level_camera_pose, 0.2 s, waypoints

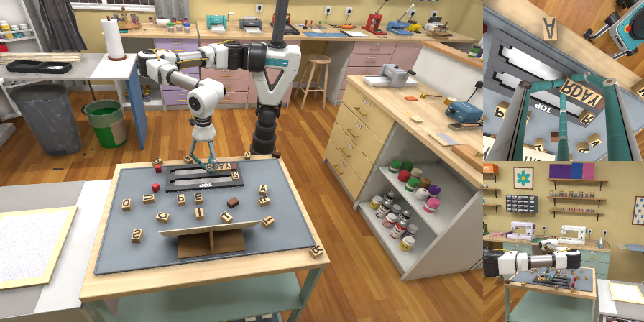R -98 688 796, 3 100 0, 98 -3 17, 24, tips 0 -5 198, 21 12 199, -24 13 199. Base. Camera 721, 4 63 78, 100 -6 0
R475672449503600500598497517024t500500500i500500500m500500500 B500500500

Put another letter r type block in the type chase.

R475672449502600499598498517010t500502499i494497499m507498498
